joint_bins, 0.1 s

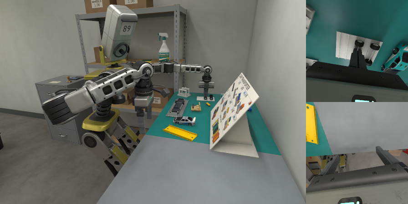R joints 148 86 -126 125 106 -106 40, 302 -355 969, 0 0 -100, 0 -100 0, 110. L joints 87 35 -91 37 -90 86 -92, 593 386 824, 0 0 -100, 100 -7 0, 1. Torso joints 312. Base. Camera 460 -941 1294, -20 91 -37, 98 20 -4

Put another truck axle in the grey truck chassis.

128 128 128 128 128 128 128 255 131 129 128 131 128 131 126 0 128 128 128 128
